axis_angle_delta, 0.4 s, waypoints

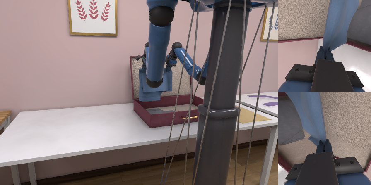R 605 -106 375, 58 -1 -81, 81 0 58, 8. L 606 100 376, 58 -1 -81, -81 1 -58, 12. Base. Camera -758 596 566, 92 -31 -25, -32 -95 2

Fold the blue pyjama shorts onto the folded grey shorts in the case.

right position: 0.0 0.3 0.1; rotation: -0.67 -0.73 -0.13 0.2; gripper: 0.6
left position: 0.0 0.3 0.0; rotation: -0.88 -0.46 -0.08 0.2; gripper: 0.6
base: -0.1 -3.9 0.0
